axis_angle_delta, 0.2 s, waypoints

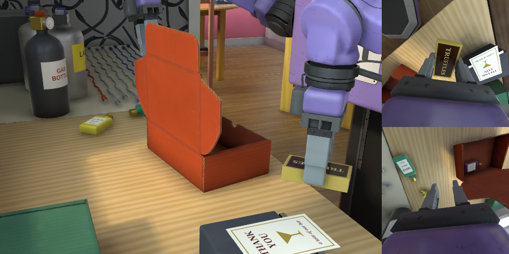R 471 -270 926, 0 31 -95, 0 95 31, 36. L 465 263 842, 3 1 -100, 82 58 3, 49. Base. Camera 910 651 1119, -48 -80 -36, -86 51 0

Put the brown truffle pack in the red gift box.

right position: 0.1 -0.1 0.0
left position: 1.0 -7.6 1.2; rotation: 0.10 -0.19 -0.98 13.3; gripper: 4.8
base: 0.0 0.0 0.0
